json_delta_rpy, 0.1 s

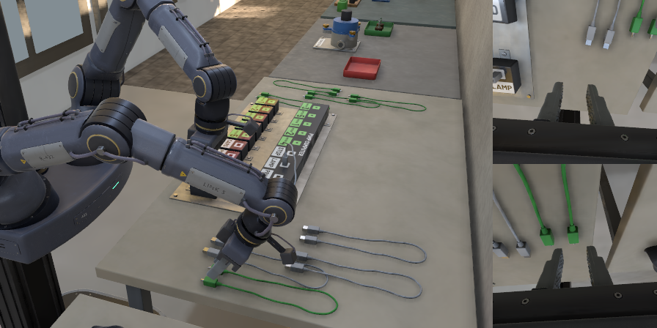R 544 -153 55, -55 0 -84, 0 -100 0, 30. L 459 4 167, -13 0 -99, 1 -100 0, 30. Base. Camera 846 -875 754, -27 82 -50, 95 31 0

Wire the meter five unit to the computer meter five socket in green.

{"right": {"position": {"x": -2.6, "y": -0.2, "z": -7.7}, "rotation": {"roll": 0.0, "pitch": 1.6, "yaw": 0.0}}}
